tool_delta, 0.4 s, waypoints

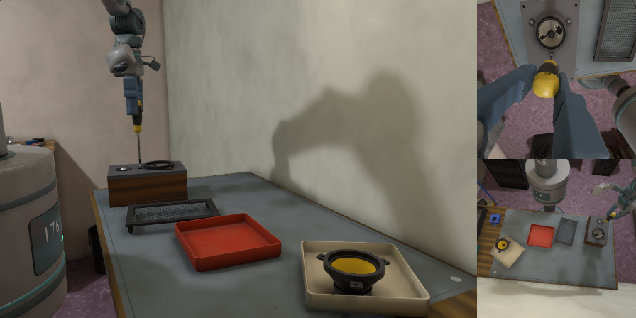R -310 70 1110, -1 100 0, -3 0 -100, 29. Base. Camera 1140, 0 19 98, 100 2 0

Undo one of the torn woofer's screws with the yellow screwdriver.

R490489500500499601471 B499499500
